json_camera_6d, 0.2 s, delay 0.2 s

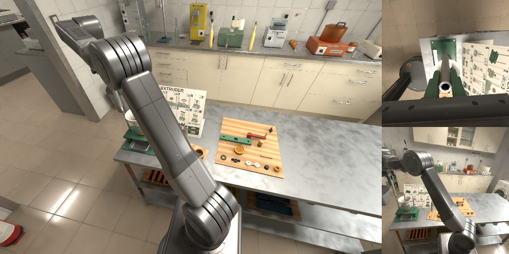R -365 -198 716, 0 71 71, 22 -69 69, 19. Base. Head 13 45. Camera 762, 0 -71 -71
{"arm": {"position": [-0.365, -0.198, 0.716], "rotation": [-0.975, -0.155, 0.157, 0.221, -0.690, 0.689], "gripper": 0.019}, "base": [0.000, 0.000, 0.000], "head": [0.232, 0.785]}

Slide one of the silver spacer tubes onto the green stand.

{"arm": {"position": [-0.365, -0.193, 0.721], "rotation": [-0.975, -0.155, 0.157, 0.221, -0.690, 0.689], "gripper": 0.000}, "base": [0.000, 0.000, 0.000], "head": [0.231, 0.785]}
